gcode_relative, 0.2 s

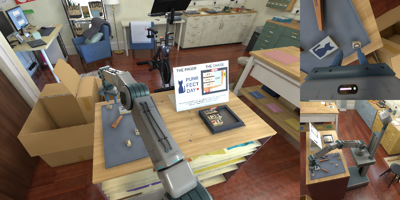R 762 171 77, 7 2 -100, 48 88 5, 44. Base. Camera 4 127 719, 72 -21 -67, -29 -96 0

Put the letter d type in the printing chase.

G91 G1 X8.7 Y18.0 Z-5.0 A0.1 B-0.1 C0.1 S44.3
